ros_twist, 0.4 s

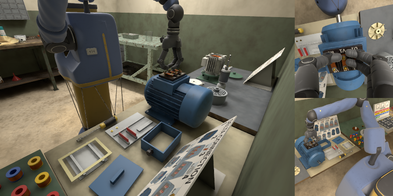R 647 178 268, -1 -1 -100, 12 99 -1, 9, tips 0 -17 159, 15 13 159, -15 16 161. Camera 1155 -418 534, -65 57 -51, 65 76 2

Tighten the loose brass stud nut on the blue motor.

twist: {linear: {x: 0.004, y: -0.013, z: -0.001}, angular: {x: 0.02, y: 0.01, z: 1.86}}
gripper: {position: 0.009}
thumb: {thumb_x: 0.000, thumb_y: 0.000, thumb_z: 0.000}
index: {index_x: 0.000, index_y: 0.000, index_z: 0.003}
middle: {middle_x: 0.000, middle_y: -0.002, middle_z: -0.002}
